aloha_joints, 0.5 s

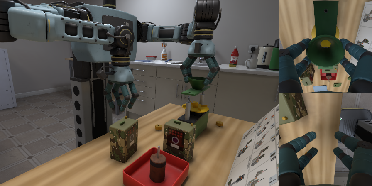R joints 74 66 -88 141 76 -87 -105, 311 -191 116, 0 0 -100, -100 1 0, 33, tips 19 -25 131, 19 25 131, -19 25 131, -19 -25 131. L joints 86 11 -79 76 83 -99 -116, 502 2 203, 0 0 -100, 100 0 0, 50, tips 19 33 130, 19 -34 131, -19 -34 131, -19 33 131. Torso joints 668. Base. Camera 693 -576 298, -60 76 -25, 78 62 2
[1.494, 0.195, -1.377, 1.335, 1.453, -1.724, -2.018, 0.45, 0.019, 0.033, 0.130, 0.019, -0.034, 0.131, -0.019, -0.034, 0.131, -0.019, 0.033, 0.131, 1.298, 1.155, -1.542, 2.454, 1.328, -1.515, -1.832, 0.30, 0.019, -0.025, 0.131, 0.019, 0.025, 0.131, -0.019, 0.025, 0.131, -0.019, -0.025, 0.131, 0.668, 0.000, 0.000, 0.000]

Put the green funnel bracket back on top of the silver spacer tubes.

[1.479, 0.196, -1.386, 1.338, 1.443, -1.711, -2.026, 0.32, 0.019, 0.023, 0.128, 0.019, -0.016, 0.127, -0.019, -0.016, 0.127, -0.019, 0.016, 0.127, 1.298, 1.155, -1.542, 2.454, 1.328, -1.515, -1.832, 0.30, 0.019, -0.025, 0.131, 0.019, 0.025, 0.131, -0.019, 0.025, 0.131, -0.019, -0.025, 0.131, 0.668, 0.000, 0.000, 0.000]
